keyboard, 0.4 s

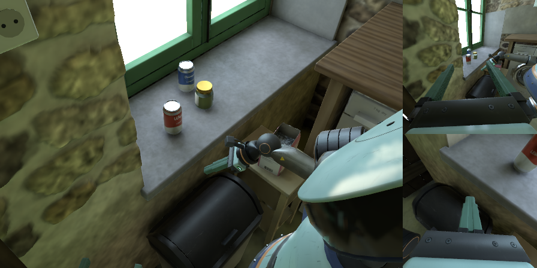R 39 879 649, -72 68 12, 13 -3 99, 0. L -140 573 215, 13 7 99, 99 -5 -13, 80. Camera 1500, 1 74 68, 100 -2 0

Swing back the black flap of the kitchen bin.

R> a18 f48 s5 k1 q4 l3
